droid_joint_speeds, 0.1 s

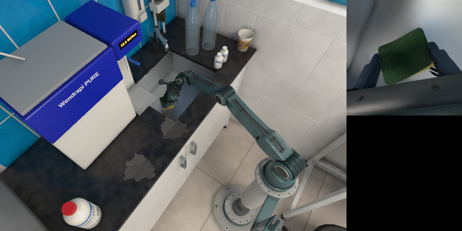R joints 17 77 43 -29 40 148, 702 -103 795, 36 28 -89, 61 -79 0, 77. Camera 148 461 1905, 35 -39 -85, -80 -60 -6

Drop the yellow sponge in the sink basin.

[0.00, 0.32, -0.29, 0.01, -0.02, -0.02, 0.31]
